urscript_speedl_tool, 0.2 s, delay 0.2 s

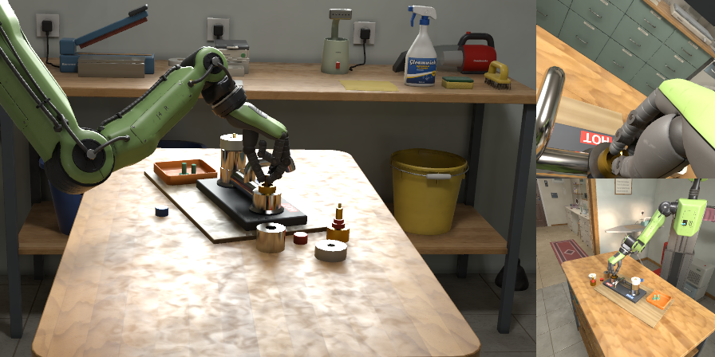R 13 451 1542, 6 100 -2, 100 -6 0, 0, tips 15 38 124, 24 53 126, 6 53 125, -10 43 56. Base. Camera 547, 1 28 96, 100 -4 0

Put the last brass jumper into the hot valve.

speedl(in_tool([0.000, 0.000, 0.000, 0.00, 0.00, 0.00]), a=5)
rq_move(234)
set_thumb([-0.001, -0.015, 0.001])
set_index([0.001, 0.015, 0.001])
set_middle([0.000, 0.014, 0.001])
set_ring([0.000, 0.000, 0.000])
set_base([0.000, 0.000, 0.00])
